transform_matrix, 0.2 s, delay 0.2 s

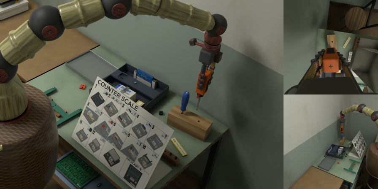R 527 -623 279, 0 0 -100, -98 19 0, 41. Base. Camera -845 -790 1367, 72 22 -66, 36 -93 8
matrix: -0.194 -0.981 0.004 0.527 -0.981 0.194 -0.002 -0.623 0.001 -0.004 -1.000 0.279; gripper: 0.041
base: 0.000 0.000 0.000

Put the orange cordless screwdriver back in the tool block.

matrix: -0.183 -0.983 0.002 0.512 -0.983 0.183 -0.008 -0.645 0.007 -0.003 -1.000 0.253; gripper: 0.030
